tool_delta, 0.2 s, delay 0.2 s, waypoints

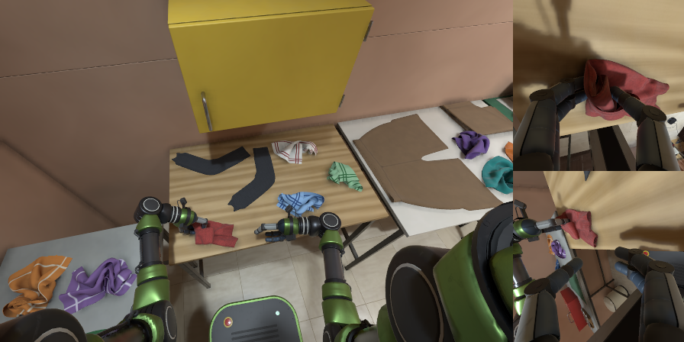R 27 811 287, -77 64 1, 64 77 -1, 46, tips 0 -32 146, 12 31 147, -12 31 147. L -240 873 334, 23 97 3, 96 -23 15, 30, tips 0 24 146, 12 -23 146, -12 -23 147. Base. Head -9 54. Camera 1678, 0 81 58, 100 0 0

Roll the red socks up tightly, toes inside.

R500500501500500499499t500500500i500501500m500501499 L501500499500500500508t500505500i500495500m500495500 B500500500 E500500
